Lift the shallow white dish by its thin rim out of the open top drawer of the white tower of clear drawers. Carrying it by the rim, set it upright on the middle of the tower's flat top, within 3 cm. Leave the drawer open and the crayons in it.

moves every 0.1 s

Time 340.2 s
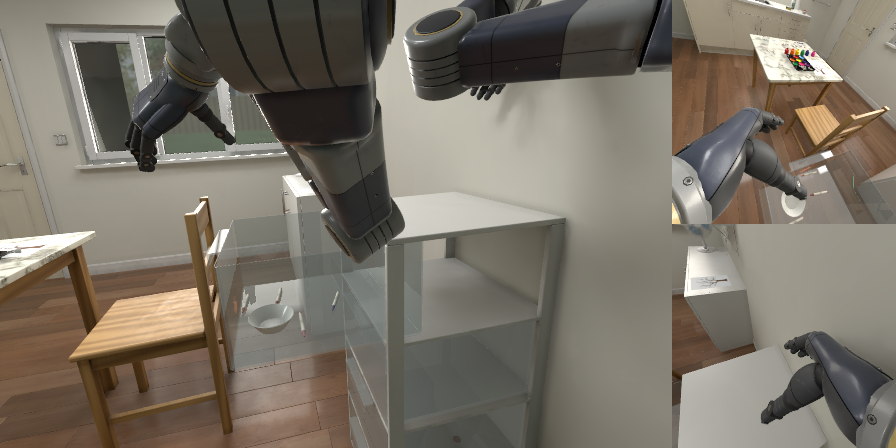C516 R581478439458588520551504586096t515488623i521606624m504606625r487607622l472604602e540476368 L445501375497566575598488515096t515512623i521394624m504394625r487393622l472396602e509530356

R501499499 L501499499
R501497499 L501497499
R500492499e500493500 L500491499e500493499
R500484499e500485500 L500484499e501485498
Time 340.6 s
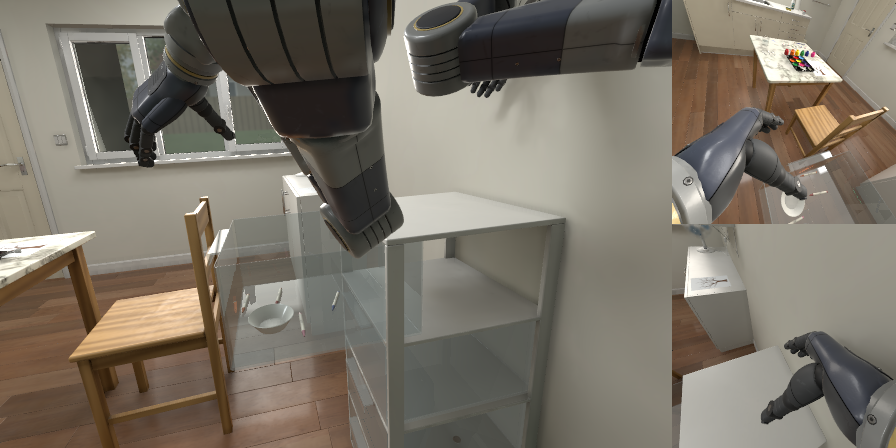C516 R581475440458588520551505586096t515488623i521606624m504606625r487607622l472604602e540474368 L445498375497567575598488515096t515512623i521394624m504394625r487393622l472396602e509528357

R501477498e500479500 L501478499e501479500
R501473498e501476501 L501473498e498474505
R501474499e501477501 L500473499e498474504
R501477499e501479501 L500477499e500478500
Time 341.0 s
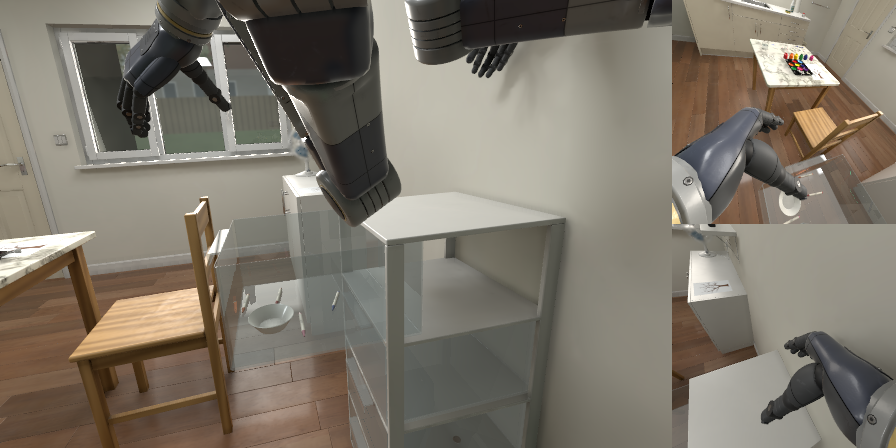C516 R581464439458588520551505586096t515488623i521606624m504606625r487607622l472604602e540464369 L445487375497567575598488515096t515512623i521394624m504394625r487393622l472396602e509517358

R501479499e500480501 L501479499e501480499
R501480499e500481500 L501480499e501482498
R500480499e500481500 L501480499e501482498
R500480499e500480500 L500479499e501481499
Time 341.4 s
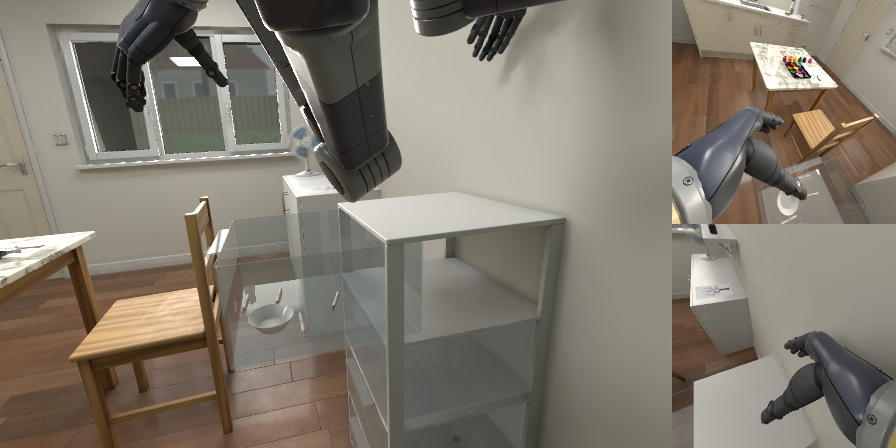C516 R581455439458588520551505586096t515488623i521606624m504606625r487607622l472604602e540455369 L445478375497566575598488515096t515512623i521394624m504394625r487393622l472396602e509509358

R501482499e499482500 L500482499e502483496
R501488499e499487499 L500489499e503490493
L501496498
hold
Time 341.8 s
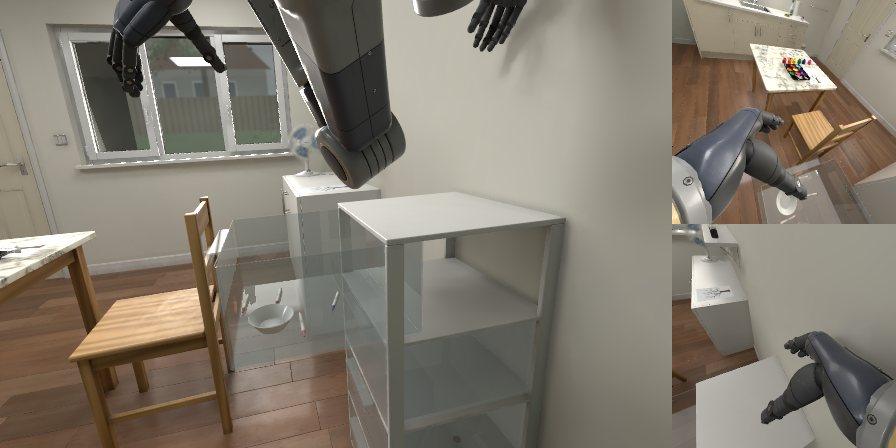C516 R581451439458588520551504586096t515488623i521606624m504606625r487607622l472604602e540449368 L445475375497566575598488515096t515512623i521394624m504394625r487393622l472396602e510504356

hold
hold
hold
L503507507499504499500t500494501i500506501m500507500r500507500l500505503e512500497
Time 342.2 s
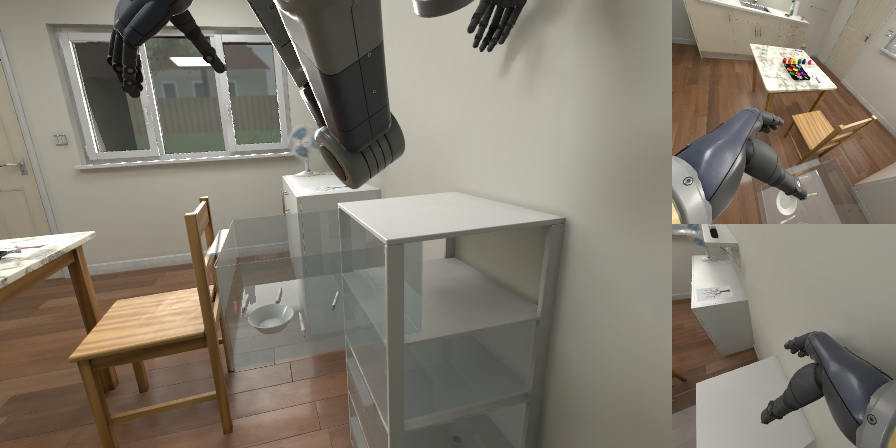C516 R581451440458588520551505586096t515488623i521606624m504606625r487607622l472604602e540449368 L445475375497567575598488515096t515512623i521394624m504394625r487393622l472396602e510504356

L506516516497508498500t500489501i500512501m500512500r500512500l500509505e525498495
L509523523494512498500t500488501i500513501m500512500r500512500l500509504e524500493
R501500499 L510527526493515498500t500487500i500512500m500512500r500512500l501510504e512505491
L509528525492516497500t500488500i500511500m500512500r500512500l501508503
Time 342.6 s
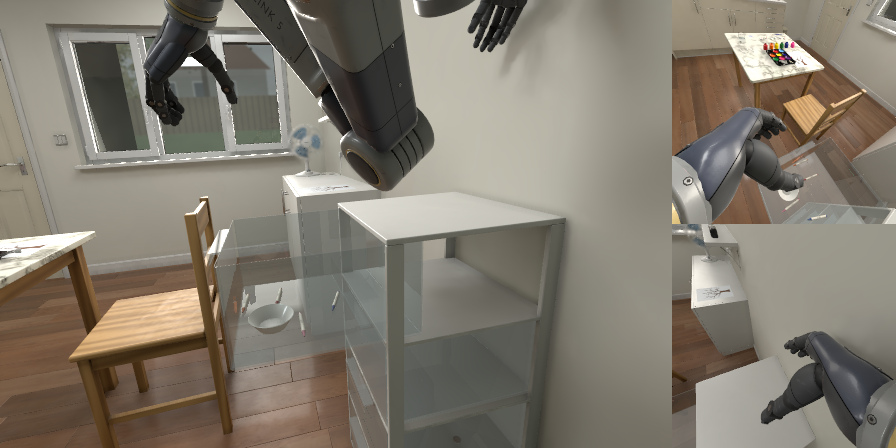C516 R581451440458588520551505586096t515488623i521606624m504606625r487607622l472604602e540449368 L450486386514573567599485496072t515497624i521411626m504409625r488409622l472408608e518504353

L507526522492516497500t500488500i500511500m500512500r500512500l500513502
L506524519492516498500t500487500i500511500m500512500r500512500l500515501
L506523518492516499500t500489500i500511500m500512500r500511500
L506522516492516499500t500497500i500502500m500501500r500505500l500503499
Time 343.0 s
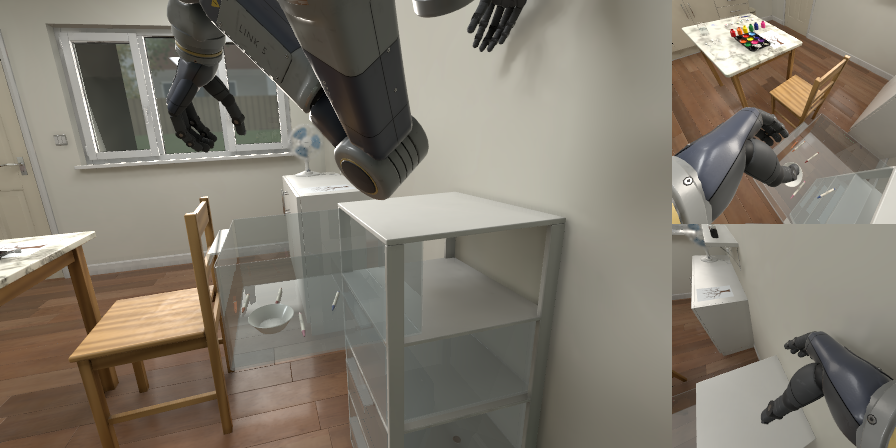C516 R581451439458588520551504586096t515488623i521606624m504606625r487607622l472604602e540449368 L453497394531580551595480474043t515482624i521424626m504424625r488424622l473423609e516507351

L506521515492517499500t501484497i500509498m500504499r500504500l500502500
L505520514492517500500t500497500i500502500m500502500
L505520514492516500500t500489498i500508499m500506499
L505520513492516501500t499505501i500498501m500502500
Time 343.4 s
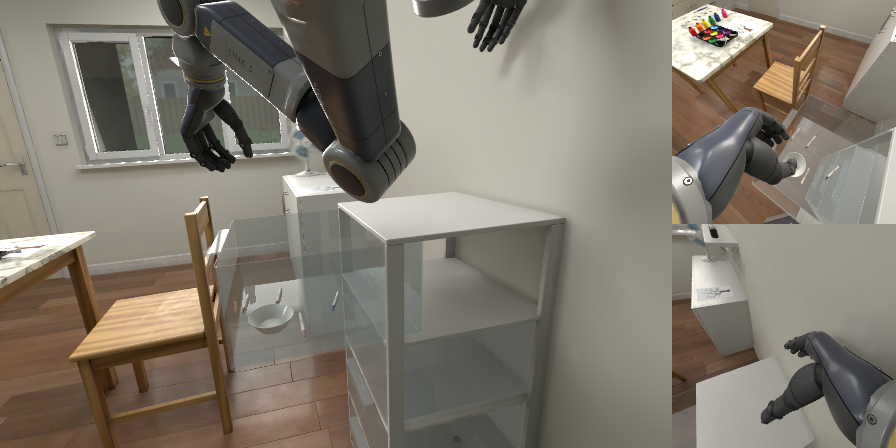C516 R581451440458588520551504586096t515488623i521606624m504606625r487607622l472604602e540449368 L456507400542585531585475454030t515474623i521430625m504427625r488426622l472425609e512508352

L506519512493516501500
L505519511493516501500
L505519511492516502500i500499500
L505519510492516503500
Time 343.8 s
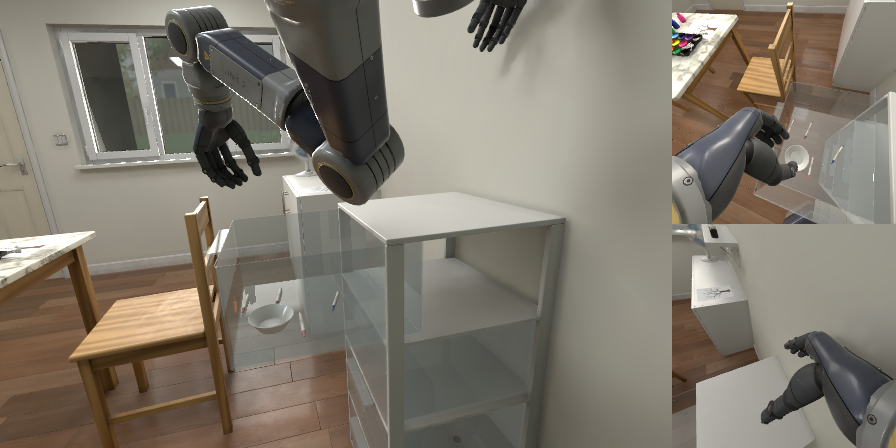C516 R581451439458588520551504586096t515488623i521606624m504606625r487607622l472604602e540449368 L458516404545589510572471437037t515479624i521427625m504427625r488426622l472425609e509508352

L506519510493517503500
L505519509493516503500
L505519509493516504500
L505519509493516505500
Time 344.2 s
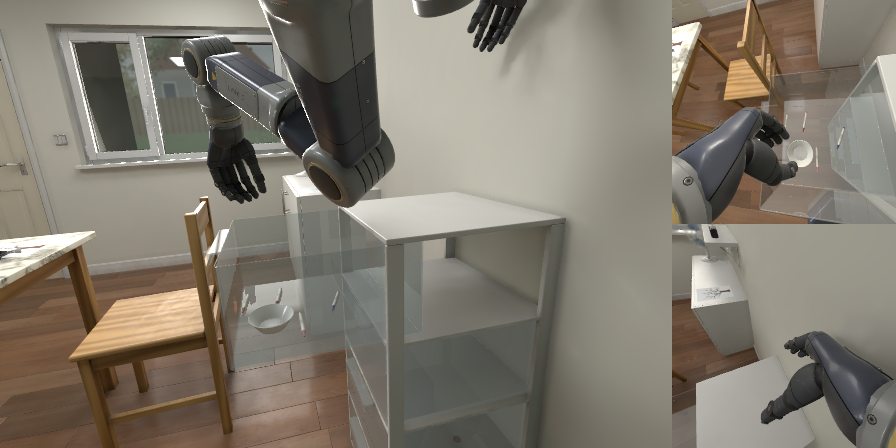C516 R581451439458588520551504586096t515488623i521606624m504606625r487607622l472604602e540449368 L460525408539591489556466425037t515479624i521427625m504427625r488426622l472425609e505509352

L505519508494516505500
L506519507494516505500
L505519507494517505500e498499501
L505519507494517505500
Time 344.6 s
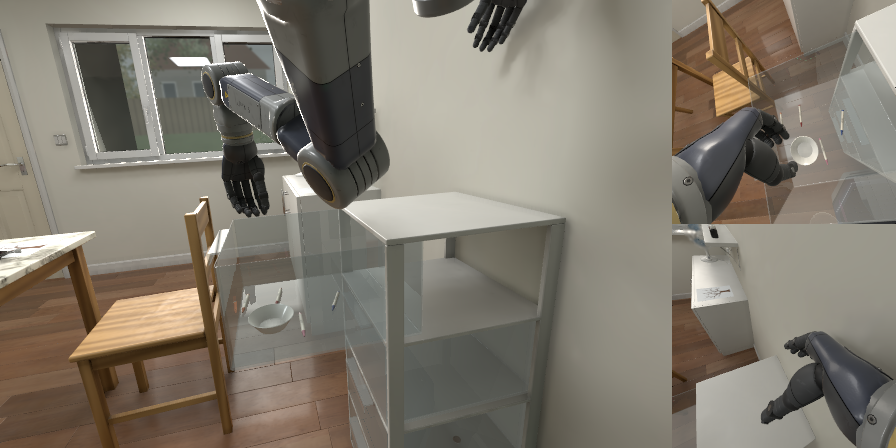C516 R581451439458588520551504586096t515488623i521606624m504606625r487607622l472604602e540449368 L462534411527592471538462416037t515479624i521427625m504427625r488426622l472425609e504509352

L505519507495516506500
L505520505495516507500
L506521505495516507500
L506521505496516507500
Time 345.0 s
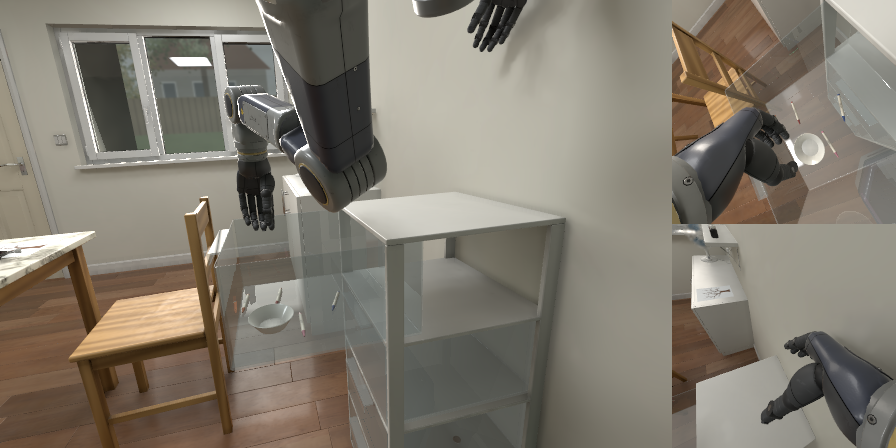C516 R581451439458588520551504586096t515488623i521606624m504606625r487607622l472604602e540449368 L464543413509591459521458412037t515479624i521427625m504427625r488426622l472425609e503510351

L505521505497516507500
L505522505497517507500
L505523504497517507500
L505523503497516507500
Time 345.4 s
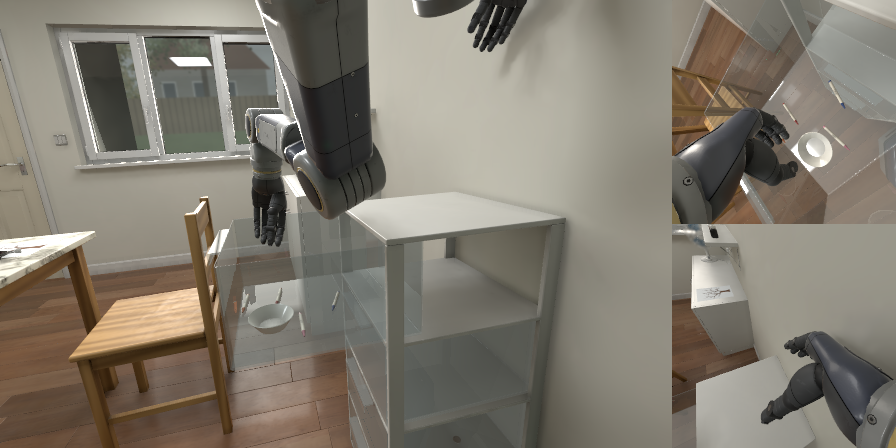C516 R581451439458588520551504586096t515488623i521606624m504606625r487607622l472604602e540449368 L465552415491589455505455411037t515479624i521427625m504427625r488426622l472425609e502512349

L505524503497516508500
L505526503498516508500
L504527503499516508500
L504528502499517508500
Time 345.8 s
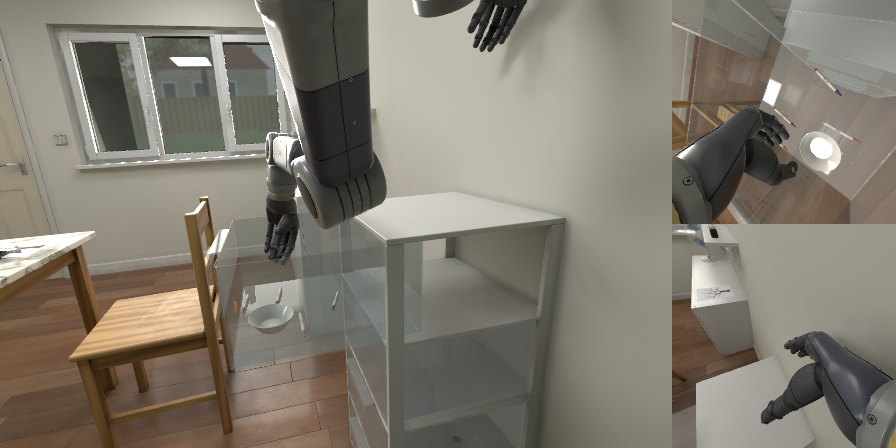C516 R581451439458588520551505586096t515488623i521606624m504606625r487607622l472604602e540449368 L466565417466584458487451414037t515479624i521427625m504427625r488426622l472425609e502515345

L504530502500516508500
L503529502500515507500
L502526502500513506500
L502521501501509505500
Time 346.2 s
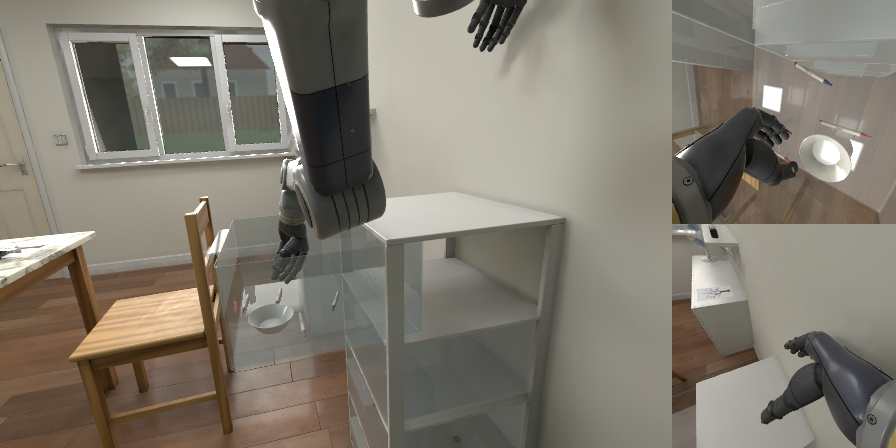C516 R581451439458588520551505586096t515488623i521606624m504606625r487607622l472604602e540449368 L466577419450580466474449418037t515479624i521427625m504427625r488426622l472425609e502517342

L502516500501506504500
L501507500501504502500
hold
L500499499
hold
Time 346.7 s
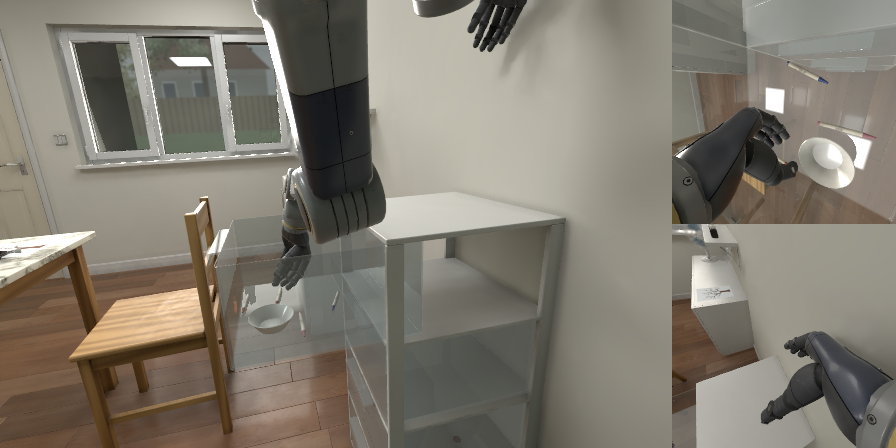C516 R581451440458588520551505586096t515488623i521606624m504606625r487607622l472604602e540449368 L466580419446579469471449419037t515479624i521427625m504427625r488426622l472425609e501518340

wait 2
L500499498
hold
L501499498
hold
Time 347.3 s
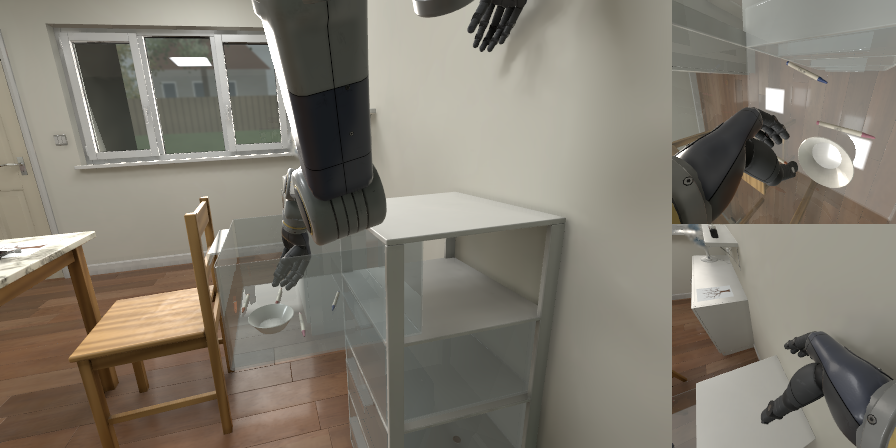C516 R581451439458588520551505586096t515488623i521606624m504606625r487607622l472604602e540449368 L466580419446579469471449419037t515479624i521427625m504427625r488426622l472425609e501519340

hold
hold
L502510500t500495500i500505500m500504500r500505500l500504500
L503520499
L501523495i500505500m500504500r500505500l500504500
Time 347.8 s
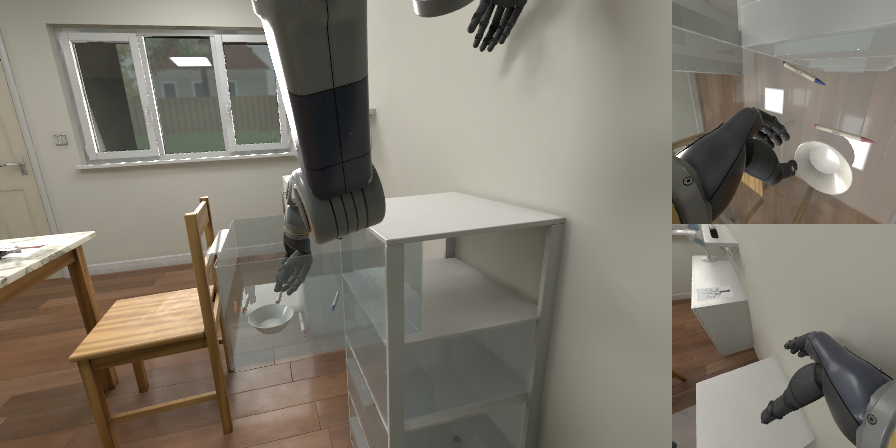C516 R581451439458588520551504586096t515488623i521606624m504606625r487607622l472604602e540449368 L467583419447579469471449419033t515477624i521429625m504429625r488429622l472427609e501518340

L499521492t500496500i500505500m500504500r500505500l500505500
L499518492t500497500i500505500m500504500r500505500l500505500
L499513493t500497500i500505500m500504500r500505500l500505500
L499508495t500496500i500505500m500504500r500505500l500505500
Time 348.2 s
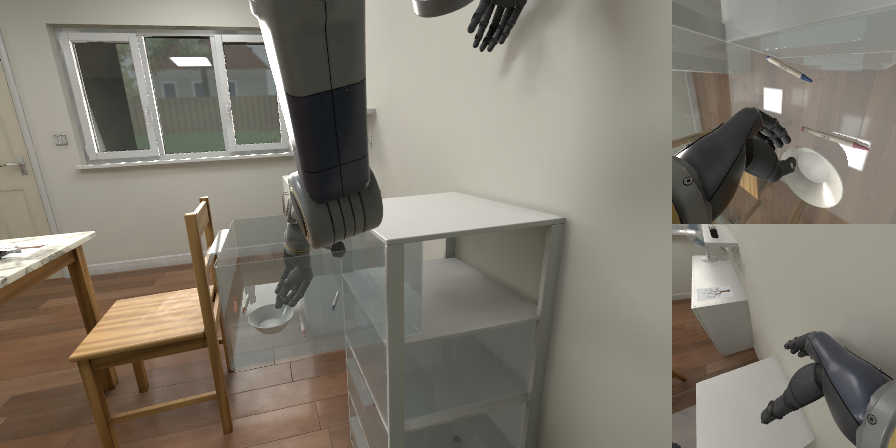C516 R581451439458588520551504586096t515488623i521606624m504606625r487607622l472604602e540449368 L466593416446579469472449419022t515472624i521436625m504435625r488436622l472433609e500519339

L499504496t500496500i500505500m500504500r500505500l500506500
L500501498t500496500i500506500m500504500r500505500l500506500
Lt500496500i500506500m500504500r500505500l500506500
Lt500496500i500506500m500504500r500505500l500506500
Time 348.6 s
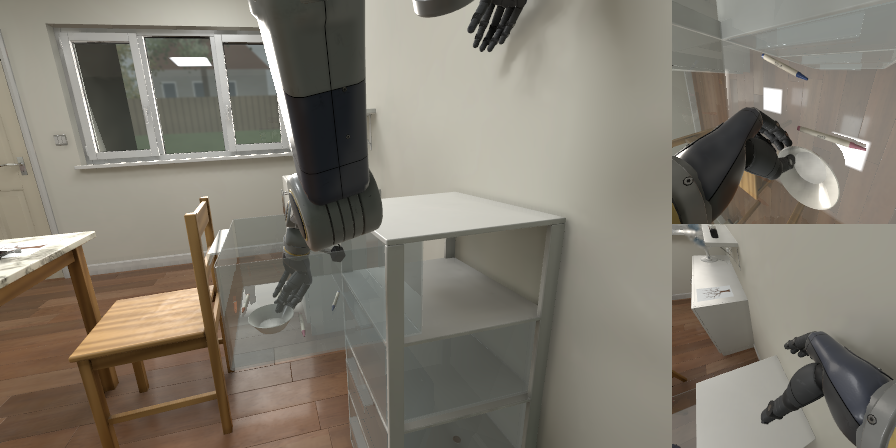C516 R581451440458588520551505586096t515488623i521606624m504606625r487607622l472604602e540449368 L466594415446579469472449419011t515468624i521443626m504440625r488442622l472440609e500520338

Lt500496500i500506500m500504500r500505500l500506500
Lt500496500i500505499m500504500r500505500l500505500
Lt500496500i500504499m500504500r500504500
Lt500501500m500504500
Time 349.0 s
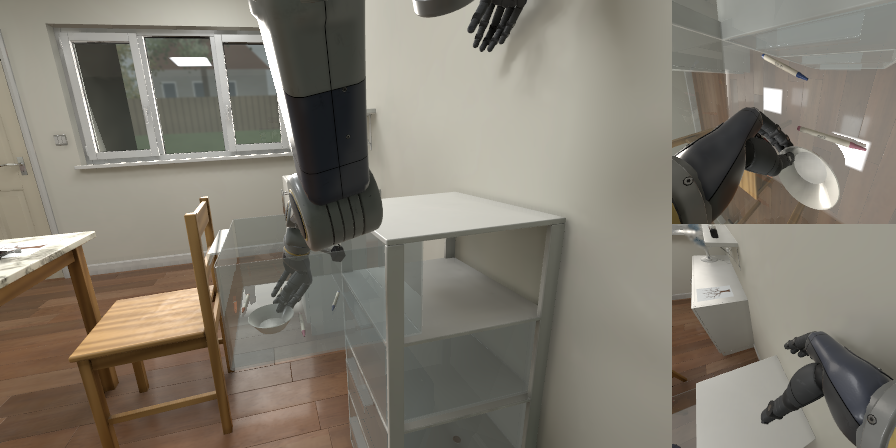C516 R581451439458588520551505586096t515488623i521606624m504606625r487607622l472604602e540449368 L466594415446579469472449419002t515464625i521449625m504444625r488448622l472447610e500520338

Lt500501500i500500501m500504500
Lt500495499i500502500m500499500r500504500l501503500
L502494498499500500500t501489497i499504498m500500499
L505488498498501501500t501488496i499506497m500500499
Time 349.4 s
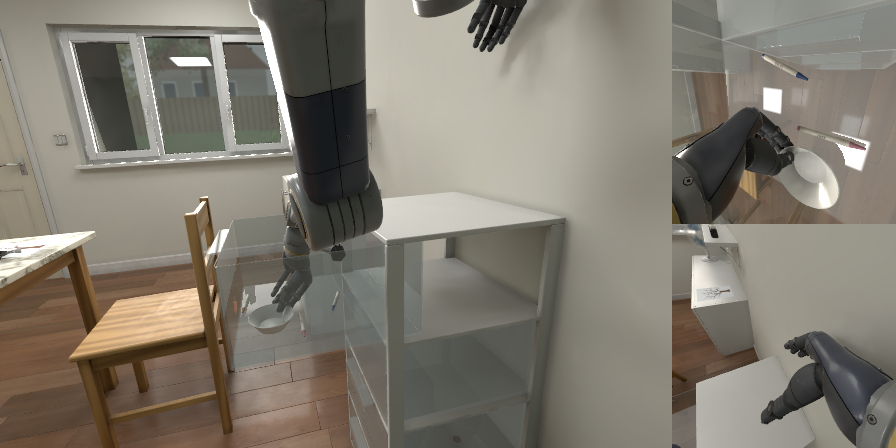C516 R581451440458588520551505586096t515488623i521606624m504606625r487607622l472604602e540449368 L466593415446579469471449419000t515462624i521448626m504446625r487451622l473449610e500520338

L509480498498504501500t501490497i499507497m500502499r500502499l500502500
L512472498498508501500t501489497i500509497r500503499
L514464499497512501500t501488496i499510496m500502499
L516460500496515502500t501486495i499511495
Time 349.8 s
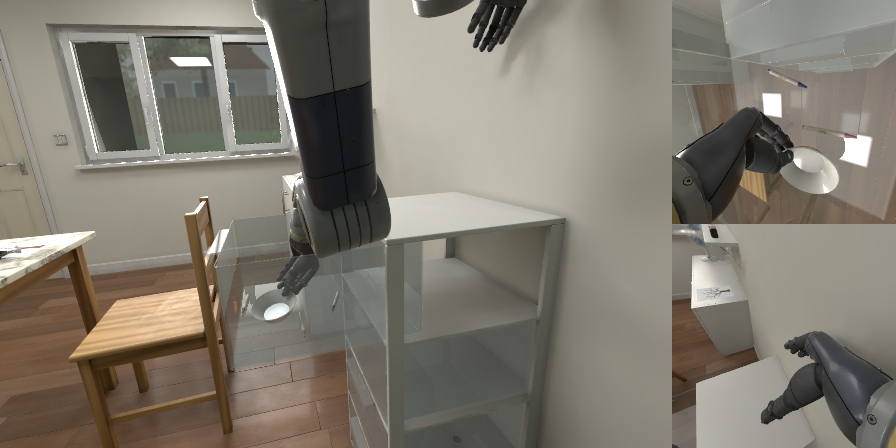C516 R581451439458588520551505586096t515488623i521606624m504606625r487607622l472604602e540449368 L471582415442577473463446425000t515461624i521448626m504447624r487454621l472451610e502521335

L517460500497516502500t502485494i499512495m500503499
L516463500497517501500t503484494
L515466501497517501500
L515467501498517502500r501501499
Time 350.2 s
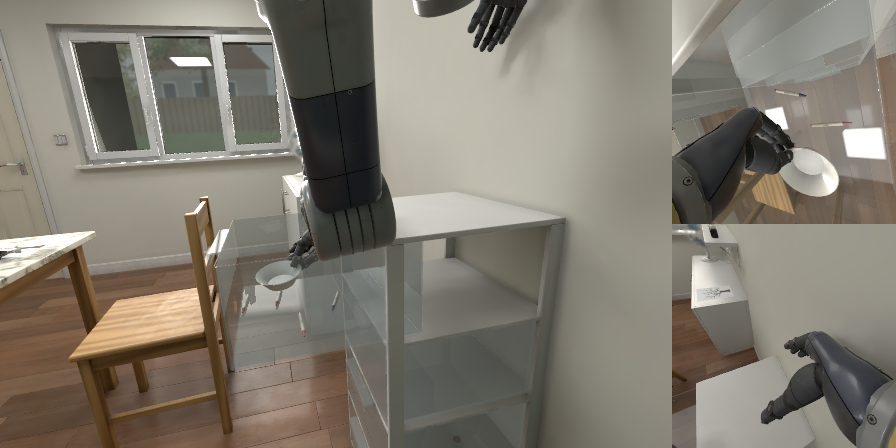C516 R581451439458588520551505586096t515488623i521606624m504606625r487607622l472604602e540449368 L478566416435574486447442438000t515461624i522449625m504447624r487454621l472451610e504522334

L515467501498517502500
L514469501498517501500
L514470501499516501500
L515471501499516501500e505496506
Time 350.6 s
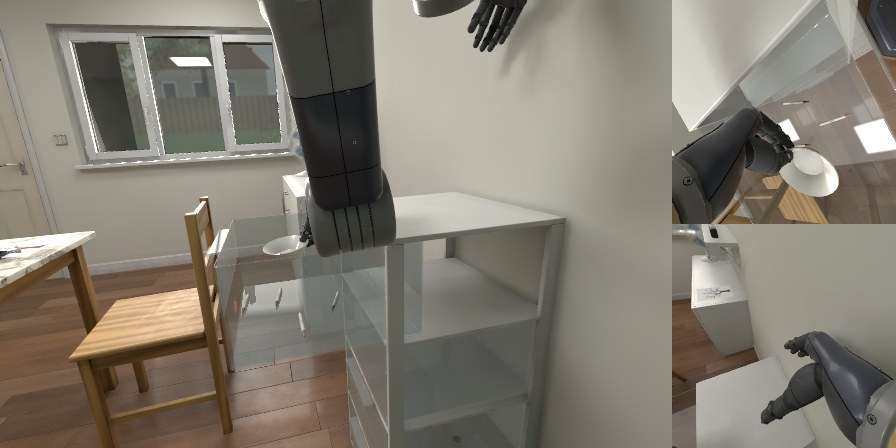C516 R581451440458588520551505586096t515488623i521606624m504606625r487607622l472604602e540449368 L483554417432573500435440453000t515461624i522449625m504447624r488455620l472451610e504521335

L515472501499517502500
L515473501499517502500
L515474501499517501500
L516475501499516501500
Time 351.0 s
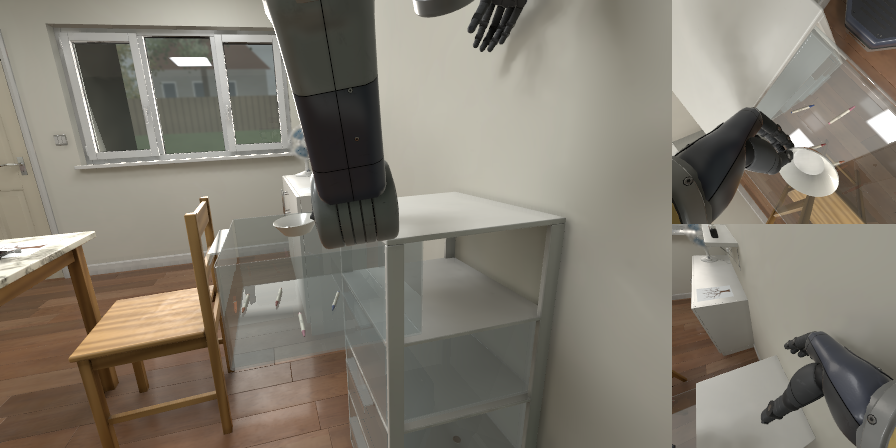C516 R581451440458588520551505586096t515488623i521606624m504606625r487607622l472604602e540449368 L491540418433571520426438474000t515461624i522449625m504447624r488455620l472451610e506520337

L517478501499516502500
L517479501500516502500
L516483501500515501500
L514488501500512501500
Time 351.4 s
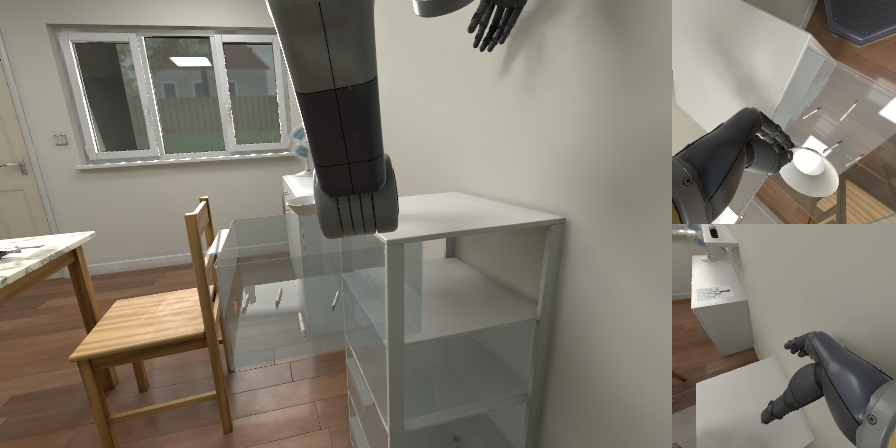C516 R581451440458588520551505586096t515488623i521606624m504606625r487607622l472604602e540449368 L497532419437570534424436491000t515461624i522449625m504447624r488455620l472451610e507518340

L508494500500507501500
L503497500
Lt504484494m501504498
hold
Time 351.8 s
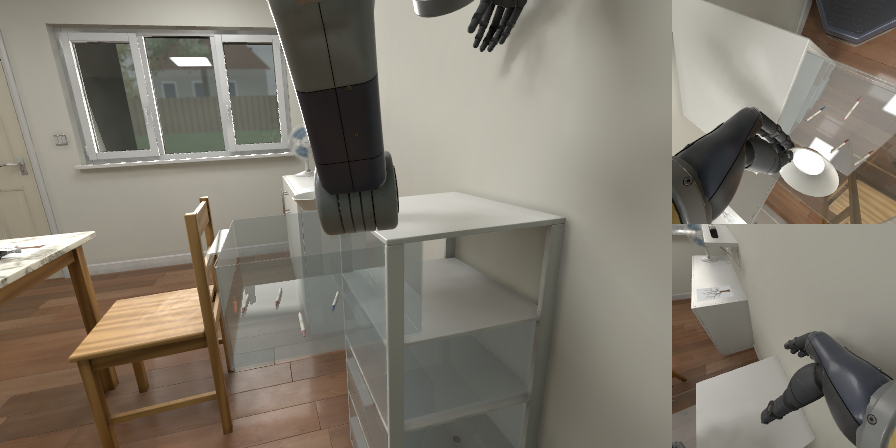C516 R581451440458588520551505586096t515488623i521606624m504606625r487607622l472604602e540449368 L501530420440570539424435498000t515461624i522449625m504447624r488455620l472451610e507518340

hold
hold
L511499501500505500500
L524497503500510500500
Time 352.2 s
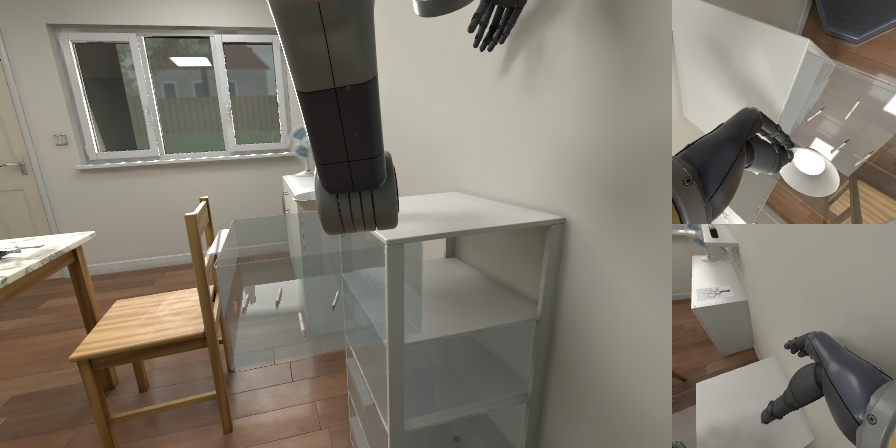C516 R581451440458588520551505586096t515488623i521606624m504606625r487607622l472604602e540449368 L502530420441570541424436500000t515461624i522449625m505448624r488455620l472451610e507517341

L535496506500514500500
L543497508500516500500
L546497509500517500500e514492508
L547498509500518499500e515491508
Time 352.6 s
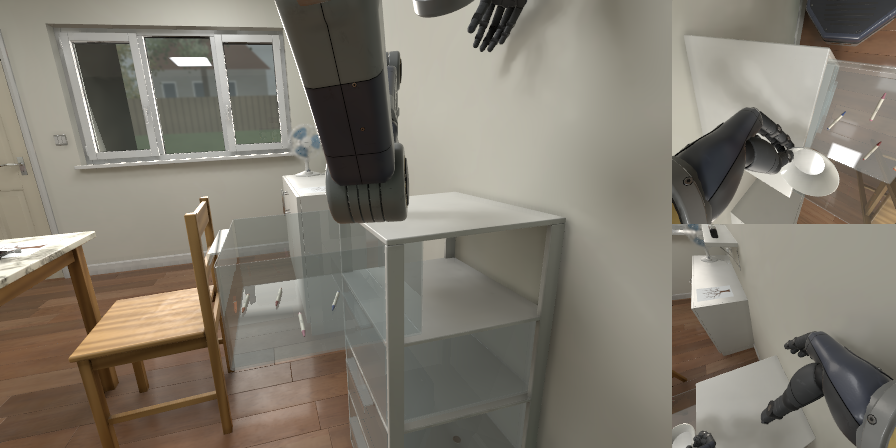C516 R581451440458588520551505586096t515488623i521606624m504606625r487607622l472604602e540449368 L520529424452570553426435518000t515461624i522449625m505448624r488455620l472451610e512515343

L547499509500517499500
L547499509500517499500
L547500510500517499500
L547502510500517498500
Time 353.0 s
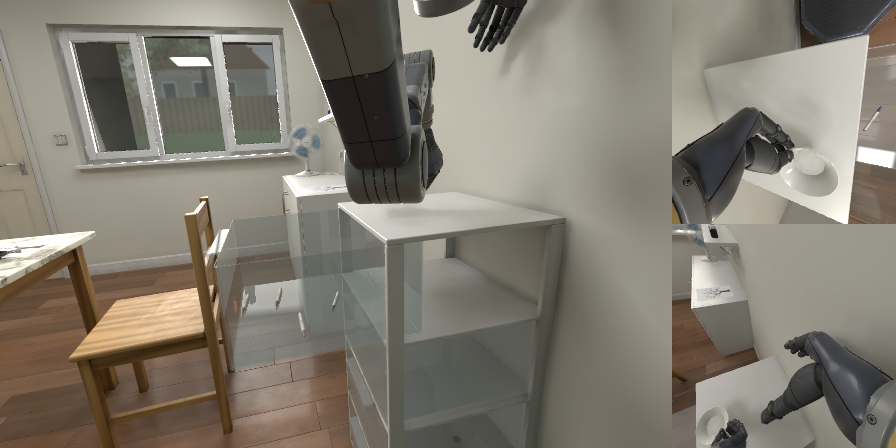C516 R581451440458588520551505586096t515488623i521606624m504606625r487607622l472604602e540449368 L542529428468571563432436537000t515461624i522449625m505448624r488455620l472451610e518510347

L547504510499517497500
L544507510498516497500
L536512508498513497500
L525516505498509497500
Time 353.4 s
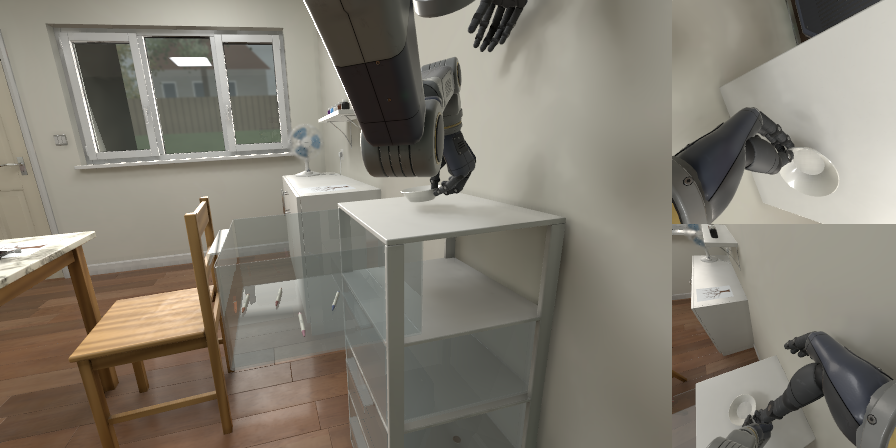C516 R581451440458588520551505586096t515488623i521606624m504606625r487607622l472604602e540449368 L562533433485574566440440553000t515461624i522449625m505448624r488455620l472451610e523503352

L513517502499505497500t505484494
L504515500500503498500
L500512498500501499500
L499507498
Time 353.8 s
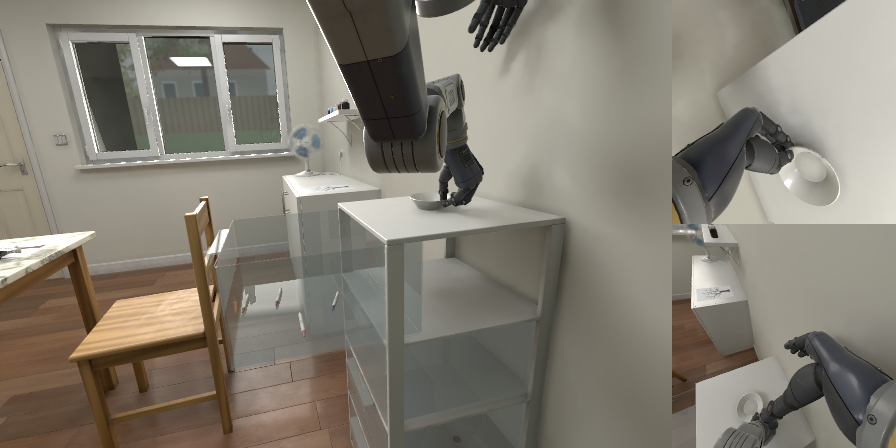C516 R581451440458588520551505586096t515488623i521606624m504606625r487607622l472604602e540449368 L566540433490575566442442557000t515460624i522449625m505447624r488455620l472451610e524502352

L499504498
L498503499
hold
hold
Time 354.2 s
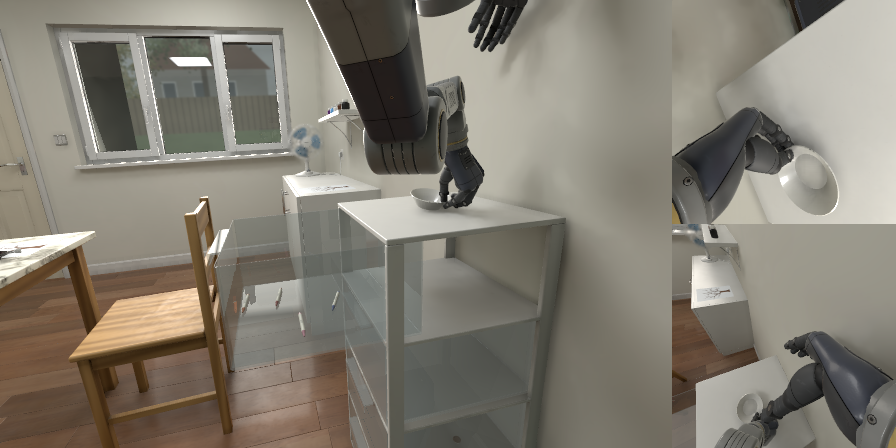C516 R581451439458588520551505586096t515488623i521606624m504606625r487607622l472604602e540449368 L566540433491575566441442557000t515460624i522449625m505447625r488455620l472451610e524503352

L498501499t504488496i498508497
L499500498t501496499i499503499m500501499
L499499498t500501500i500499500m500499500r500499500l500499500
L500498498t500502500i501498500m500498500r500497500l500497500
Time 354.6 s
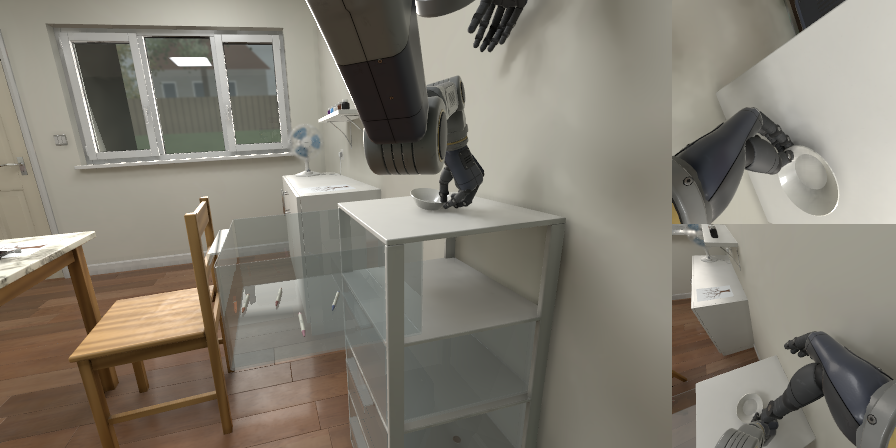C516 R581451440458588520551505586096t515488623i521606624m504606625r487607622l472604602e540449368 L566540433491575566441442557000t515461624i522448626m505446625r488455620l472451610e524503352

L502493496t500503500i501497500m500497500r500496500l500496500
L504488494t501504500i500496500m500495500r500495500l500495500
L505481491t500513500i500484501m500488501r500481501l499483500e506498499
L505474488t500511500i499486500m500489501r500484501l500486500e507498498
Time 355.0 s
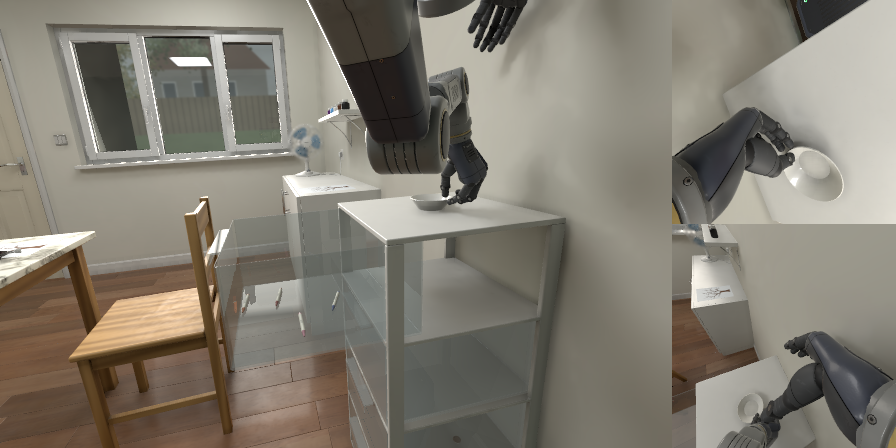C516 R581451440458588520551505586096t515488623i521606624m504606625r487607622l472604602e540449368 L567535431491575566441443557011t515467624i523442626m505440625r488447620l472443610e525502351

L503468484m499492500
L499465482t500502500i499496499r499493500l501493499
L496467482
L494473484m500499500
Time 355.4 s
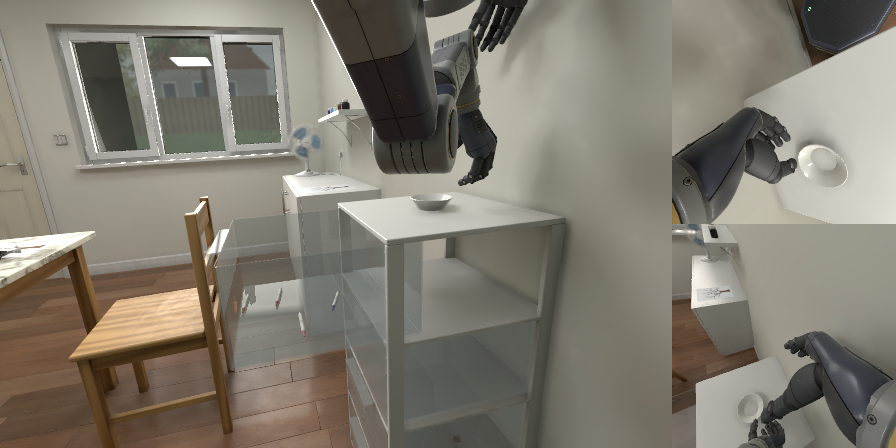C516 R581451440458588520551505586096t515488623i521606624m504606625r487607622l472604602e540449368 L567521424491575566441443557028t515475624i522432625m504432625r488433621l473430609e527502350

L494480487i499500500l500499500
L495486490
L497492495
L499498498
